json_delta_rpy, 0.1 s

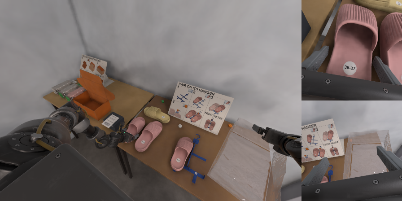R 640 -212 1196, 82 5 -57, 6 -100 0, 110. L 502 470 823, 77 6 -64, 8 -100 0, 102. Base. Head 33 41. Camera 121 46 1634, 63 41 -66, 54 -84 0

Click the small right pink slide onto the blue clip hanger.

{"left": {"position": {"x": 0.4, "y": 0.0, "z": -0.4}}}
